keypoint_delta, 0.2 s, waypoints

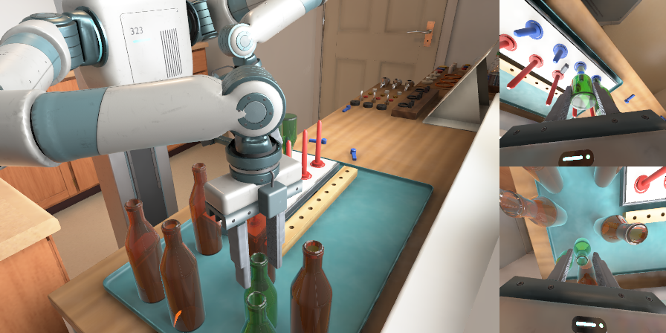R -4 374 381, 0 100 0, 79 0 62, 50. L 46 351 829, 31 95 8, -23 -1 97, 53. Base. Camera 498, -2 47 88, 100 5 0

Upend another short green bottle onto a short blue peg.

R500502500500499500500499500 L500510500501501491497501510 B500500500
